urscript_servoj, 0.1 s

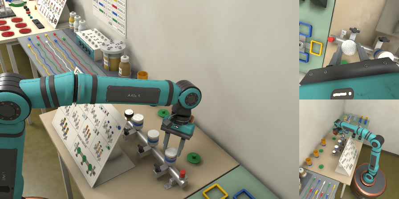R joints 65 9 92 -14 91 -49, 283 -605 129, -30 9 -95, 26 96 0, 45. Base. Camera -437 -614 901, 79 12 -61, 19 -98 5
servoj([1.1367, 0.1571, 1.5974, -0.2415, 1.5958, -0.8492])
rq_move(151)
set_base([0.000, 0.000, 0.0000])

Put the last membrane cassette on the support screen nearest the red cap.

servoj([1.1363, 0.1575, 1.6049, -0.2411, 1.5878, -0.8473])
rq_move(158)
